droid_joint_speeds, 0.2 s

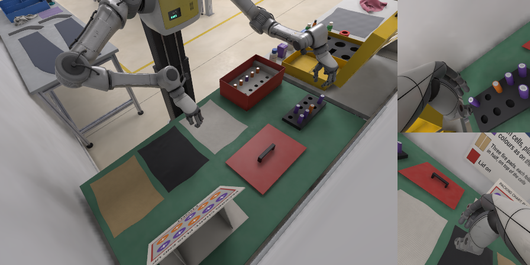R joints 46 73 -92 132 6 -63 100, 491 -271 1004, 0 0 -100, 100 1 0, 30, tips 15 27 134, 26 73 135, 6 74 135, -11 43 71. L joints 30 31 -19 81 26 -66 22, 741 359 981, -1 0 -100, -100 -1 1, 28, tips 15 -29 134, 26 -72 135, 7 -73 135, -11 -43 71. Torso joints 918. Base. Camera 1033 -598 1727, -52 33 -79, 65 76 -11

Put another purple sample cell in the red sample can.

[0.00, 0.00, 0.00, 0.01, 0.00, 0.00, 0.00, 0.71, 0.000, 0.000, 0.000, 0.000, 0.000, 0.000, 0.000, 0.000, 0.000, 0.000, 0.000, 0.000, 0.26, -0.09, -0.07, -0.87, 0.14, 0.55, -0.28, 0.73, 0.000, 0.000, 0.000, 0.000, 0.000, 0.000, 0.000, 0.000, 0.000, 0.000, 0.000, 0.000, 0.000, 0.000, 0.000, 0.00]
